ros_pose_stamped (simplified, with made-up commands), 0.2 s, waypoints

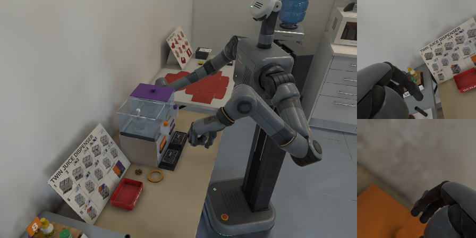R 593 -511 71, 6 -3 -100, 89 -44 7, 46, tips 17 15 123, 26 78 125, 6 78 124, -13 40 67. L 449 430 503, 9 -1 -100, -98 17 -9, 20, tips 17 -21 123, 26 -71 125, 6 -43 74, -13 -40 66. Base. Camera 644 1095 1115, -14 -79 -59, -99 17 1
right_pose: {position: {x: 0.5928, y: -0.5112, z: 0.0705}, orientation: {x: 0.849, y: 0.527, z: 0.020, w: 0.028}}
right_gripper: {position: 0.0462}
right_thumb: {thumb_x: 0.0170, thumb_y: 0.0153, thumb_z: 0.1232}
right_index: {index_x: 0.0264, index_y: 0.0782, index_z: 0.1248}
right_middle: {middle_x: 0.0056, middle_y: 0.0777, middle_z: 0.1244}
right_ring: {ring_x: -0.0131, ring_y: 0.0403, ring_z: 0.0669}
left_pose: {position: {x: 0.4491, y: 0.4303, z: 0.5035}, orientation: {x: -0.642, y: 0.765, z: -0.033, w: 0.030}}
left_gripper: {position: 0.0196}
left_thumb: {thumb_x: 0.0169, thumb_y: -0.0212, thumb_z: 0.1233}
left_index: {index_x: 0.0257, index_y: -0.0711, index_z: 0.1247}
left_middle: {middle_x: 0.0056, middle_y: -0.0435, middle_z: 0.0744}
left_ring: {ring_x: -0.0131, ring_y: -0.0402, ring_z: 0.0664}
base: {forward: 0.0000, left: 0.0000, turn_left: 0.000}

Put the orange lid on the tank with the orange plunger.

right_pose: {position: {x: 0.5918, y: -0.5114, z: 0.0534}, orientation: {x: 0.848, y: 0.529, z: 0.021, w: 0.028}}
right_gripper: {position: 0.0467}
right_thumb: {thumb_x: 0.0170, thumb_y: 0.0146, thumb_z: 0.1232}
right_index: {index_x: 0.0261, index_y: 0.0784, index_z: 0.1248}
right_ring: {ring_x: -0.0134, ring_y: 0.0410, ring_z: 0.0653}
left_pose: {position: {x: 0.4497, y: 0.4301, z: 0.5034}, orientation: {x: -0.642, y: 0.765, z: -0.033, w: 0.030}}
left_gripper: {position: 0.0200}
left_thumb: {thumb_x: 0.0171, thumb_y: -0.0207, thumb_z: 0.1233}
left_index: {index_x: 0.0261, index_y: -0.0711, index_z: 0.1247}
left_middle: {middle_x: 0.0056, middle_y: -0.0435, middle_z: 0.0745}
left_ring: {ring_x: -0.0132, ring_y: -0.0401, ring_z: 0.0662}
base: {forward: 0.0000, left: 0.0000, turn_left: -0.001}
